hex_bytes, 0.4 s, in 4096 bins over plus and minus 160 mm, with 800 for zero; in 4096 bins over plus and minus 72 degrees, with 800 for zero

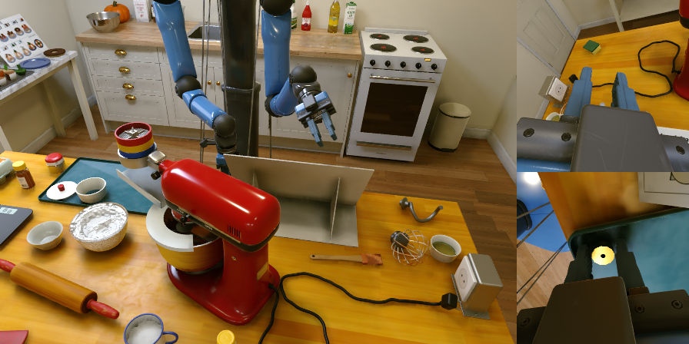R -108 816 1054, 0 100 0, -21 0 -98, 31. L 176 476 788, 20 34 -92, -84 54 2, 27. Base. Camera 837, 0 60 80, 100 -1 0

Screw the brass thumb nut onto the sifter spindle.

800802805800800800FFC800800800800800800B59800800800
